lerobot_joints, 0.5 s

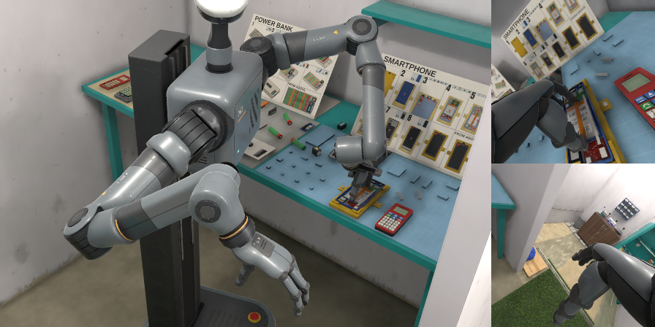R joints -36 55 63 136 83 -88 8, 351 -495 253, 0 0 -100, 100 0 0, 96, tips 17 -13 122, 29 106 123, 6 107 125, -18 107 121. L joints 98 49 -113 110 -101 88 -23, 441 168 35, -1 2 -100, -23 -97 -1, 51, tips 15 0 124, 28 -91 125, 6 -45 64, -14 -43 56. Torso joints 667. Base. Camera 519 -1188 1026, -25 78 -57, 95 32 2
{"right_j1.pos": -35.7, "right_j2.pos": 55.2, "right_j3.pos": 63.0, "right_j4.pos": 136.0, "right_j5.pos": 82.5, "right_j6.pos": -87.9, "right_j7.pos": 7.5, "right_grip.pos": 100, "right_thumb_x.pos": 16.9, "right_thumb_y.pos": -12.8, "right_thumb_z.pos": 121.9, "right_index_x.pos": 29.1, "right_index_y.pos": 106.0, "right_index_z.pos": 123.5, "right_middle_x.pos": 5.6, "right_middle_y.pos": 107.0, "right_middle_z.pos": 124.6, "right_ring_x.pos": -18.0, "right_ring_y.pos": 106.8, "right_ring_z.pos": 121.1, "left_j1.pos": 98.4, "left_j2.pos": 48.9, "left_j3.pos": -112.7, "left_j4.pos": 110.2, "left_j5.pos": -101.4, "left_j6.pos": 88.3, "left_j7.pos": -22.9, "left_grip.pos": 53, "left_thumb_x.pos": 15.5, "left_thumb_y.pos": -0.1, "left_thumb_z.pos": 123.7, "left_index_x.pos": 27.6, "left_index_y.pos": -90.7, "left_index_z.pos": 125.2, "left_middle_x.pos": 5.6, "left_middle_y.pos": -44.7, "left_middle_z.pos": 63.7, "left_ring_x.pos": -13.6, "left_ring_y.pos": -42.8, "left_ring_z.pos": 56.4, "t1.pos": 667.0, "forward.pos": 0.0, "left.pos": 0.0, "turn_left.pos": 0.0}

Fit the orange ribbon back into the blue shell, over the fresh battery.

{"right_j1.pos": -35.7, "right_j2.pos": 55.3, "right_j3.pos": 62.9, "right_j4.pos": 136.0, "right_j5.pos": 82.5, "right_j6.pos": -87.9, "right_j7.pos": 7.6, "right_grip.pos": 100, "right_thumb_x.pos": 16.8, "right_thumb_y.pos": -12.7, "right_thumb_z.pos": 121.9, "right_index_x.pos": 29.1, "right_index_y.pos": 105.9, "right_index_z.pos": 123.5, "right_middle_x.pos": 5.6, "right_middle_y.pos": 107.0, "right_middle_z.pos": 124.6, "right_ring_x.pos": -18.0, "right_ring_y.pos": 106.8, "right_ring_z.pos": 121.1, "left_j1.pos": 98.0, "left_j2.pos": 48.5, "left_j3.pos": -112.9, "left_j4.pos": 109.7, "left_j5.pos": -101.8, "left_j6.pos": 88.0, "left_j7.pos": -22.7, "left_grip.pos": 37, "left_thumb_x.pos": 17.4, "left_thumb_y.pos": -17.0, "left_thumb_z.pos": 124.5, "left_index_x.pos": 26.6, "left_index_y.pos": -73.8, "left_index_z.pos": 125.1, "left_middle_x.pos": 5.6, "left_middle_y.pos": -44.7, "left_middle_z.pos": 63.7, "left_ring_x.pos": -13.5, "left_ring_y.pos": -42.9, "left_ring_z.pos": 56.3, "t1.pos": 666.9, "forward.pos": 0.0, "left.pos": 0.0, "turn_left.pos": 0.0}
